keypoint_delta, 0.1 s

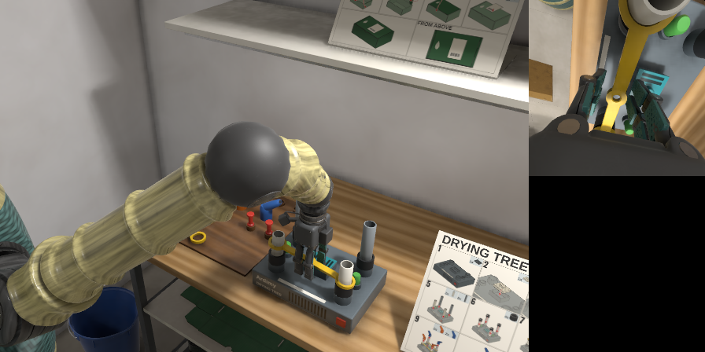R 114 863 939, 1 100 0, 60 0 80, 46. Camera 988, 0 54 84, 100 0 0

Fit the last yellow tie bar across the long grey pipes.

R499498500
